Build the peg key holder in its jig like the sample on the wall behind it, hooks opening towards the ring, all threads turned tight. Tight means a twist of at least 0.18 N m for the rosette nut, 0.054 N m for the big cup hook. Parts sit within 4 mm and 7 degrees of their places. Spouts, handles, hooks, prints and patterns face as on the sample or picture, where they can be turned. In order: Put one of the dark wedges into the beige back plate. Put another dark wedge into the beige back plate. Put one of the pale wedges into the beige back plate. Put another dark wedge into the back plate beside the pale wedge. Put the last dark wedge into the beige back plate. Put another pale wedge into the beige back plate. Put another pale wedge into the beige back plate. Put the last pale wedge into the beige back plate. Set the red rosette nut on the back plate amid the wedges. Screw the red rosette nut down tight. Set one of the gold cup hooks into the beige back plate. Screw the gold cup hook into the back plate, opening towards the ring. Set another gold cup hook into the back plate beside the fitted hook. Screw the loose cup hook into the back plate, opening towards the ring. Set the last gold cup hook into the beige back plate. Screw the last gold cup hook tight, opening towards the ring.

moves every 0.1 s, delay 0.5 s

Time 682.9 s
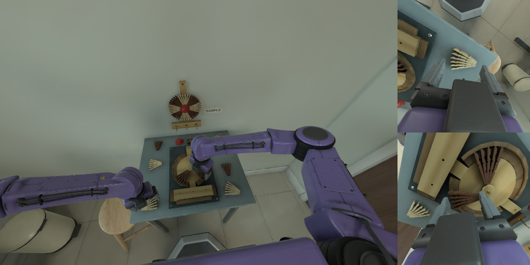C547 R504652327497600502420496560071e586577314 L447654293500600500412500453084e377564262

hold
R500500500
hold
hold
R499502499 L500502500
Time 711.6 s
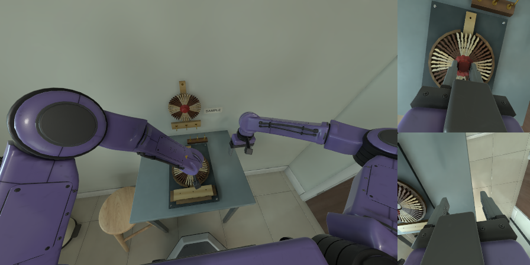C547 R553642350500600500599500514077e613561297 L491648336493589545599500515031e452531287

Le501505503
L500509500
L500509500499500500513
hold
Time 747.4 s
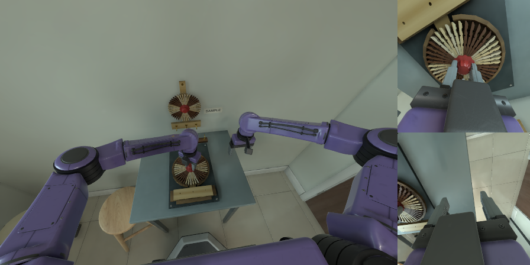C547 R553642350500600500599500514077e613561297 L492654337500600500412500547032e420581297

hold
R496500503501500500500 L501498499
R489499510502500500500 L500495500e498501499
R475497521504500501460 L499489500500492500500
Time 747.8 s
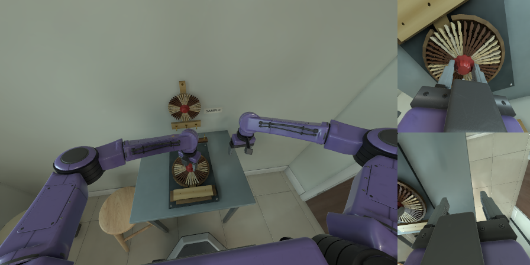C547 R553642350500600500599500514077e613561297 L491654337500600500412500548044e420581297

R461496534507500501460 L498483500500479500500
R446495546509500501460e455499532 L494478500500462500500e493480499
R436495555512500502482e445502535 L487475499500446500500e488474497
R431497559513500502500e438507534 L478476499500434500500e481472496
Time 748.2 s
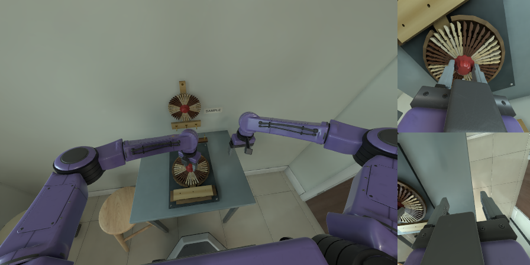C547 R552642350500600501599500514077e612561297 L491654337500600500413500549044e420581297

R430500559513500502500e434511530 L470480498500428500500e476471492
R435505553512500502500 L461486498500425500500e472474488
R445510545510500502500 L455492497500425500500e468475484
R460512533508500502500 L449496497499425500500e466478481
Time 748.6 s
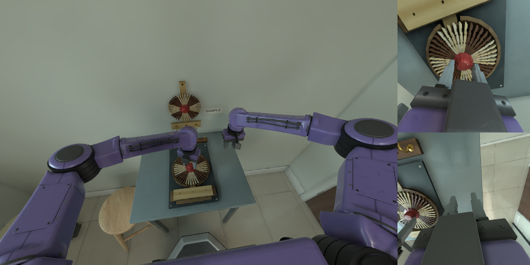C547 R540641361499600508599500514026e604560304 L491649337500600500404500526044e419578297

R476512520 L445499496499425500500e465480478
R489508510 L442500496499425500500e463482474
R497505503 L440500495500425500500e466483473
R500502501 L439500496500425500500e467484471
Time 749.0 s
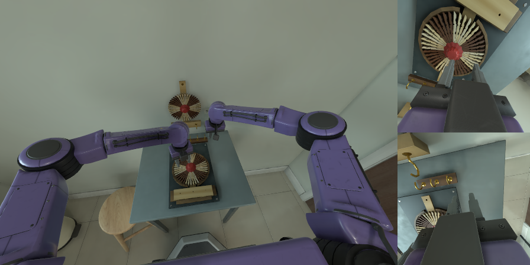C547 R519641379498598520599500514026e584563314 L481643336500600500413500451044e412570295

L440499496500424500500e470486471
L443500497499424500500e473489472
L446500496499425500500e478488474
L452500497499425500500e482490477
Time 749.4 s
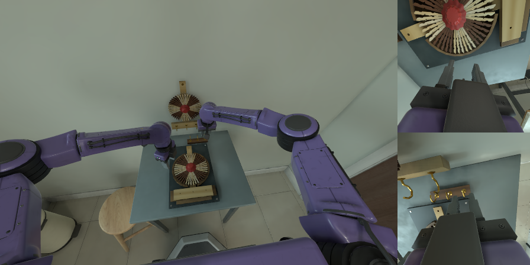C547 R511645385496597525599500514026e572568317 L464643335501600500476500403044e401563288

L458499497499425500500e486490480
L467500498500430500500e491490485
L475500498500439501500e495491490
L484500499500454501500
